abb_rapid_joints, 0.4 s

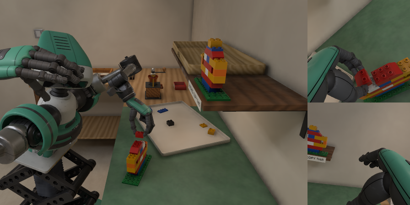R joints 17 92 70 91 105 -82 23, 404 -442 464, 58 42 -70, 80 -12 59, 96, tips 15 -12 123, 21 106 124, 4 106 125, -13 107 122, -28 104 102. L joints 134 24 -90 110 81 -79 89, 480 -73 152, 0 -17 -99, -100 8 -1, 26, tips 15 -26 124, 23 -67 125, 6 -66 125, -10 -43 56, -22 -42 51. Torso joints 133. Base. Camera 683 -865 621, -17 91 -39, 98 19 1
T_ROB_R: MoveAbsJ [16.7,92.2,69.7,91.4,105.4,-82.1,22.5], vmax, fine, tool0;
T_ROB_R: g_MoveTo 96.0;
T_ROB_R: Set_thumb [14.9,-12.0,123.1];
T_ROB_R: Set_index [21.1,105.7,124.2];
T_ROB_R: Set_middle [4.0,106.4,125.3];
T_ROB_R: Set_ring [-12.5,106.7,121.6];
T_ROB_R: Set_little [-28.2,104.4,102.2];
T_ROB_L: MoveAbsJ [134.3,23.6,-89.9,110.3,81.4,-78.9,89.2], vmax, fine, tool0;
T_ROB_L: g_MoveTo 25.6;
T_ROB_L: Set_thumb [15.1,-26.1,124.2];
T_ROB_L: Set_index [23.4,-66.9,125.2];
T_ROB_L: Set_middle [6.3,-66.5,125.2];
T_ROB_L: Set_ring [-10.5,-42.6,55.9];
T_ROB_L: Set_little [-22.0,-41.9,50.8];
Set_torso [132.6];
Set_base [0.0,0.0,0.0];

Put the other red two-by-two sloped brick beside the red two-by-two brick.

T_ROB_R: MoveAbsJ [16.7,92.1,69.7,91.3,105.4,-82.1,22.4], vmax, fine, tool0;
T_ROB_R: Set_index [21.1,105.6,124.2];
T_ROB_R: Set_middle [3.9,106.3,125.3];
T_ROB_R: Set_ring [-12.6,106.7,121.6];
T_ROB_L: MoveAbsJ [134.3,22.2,-89.9,109.7,81.1,-79.3,90.7], vmax, fine, tool0;
T_ROB_L: g_MoveTo 11.0;
T_ROB_L: Set_thumb [18.7,-57.1,112.2];
T_ROB_L: Set_index [21.8,-52.6,121.1];
T_ROB_L: Set_middle [5.2,-50.9,118.9];
T_ROB_L: Set_ring [-10.7,-42.9,55.7];
T_ROB_L: Set_little [-21.6,-41.9,50.7];
Set_base [0.0,0.1,0.0];
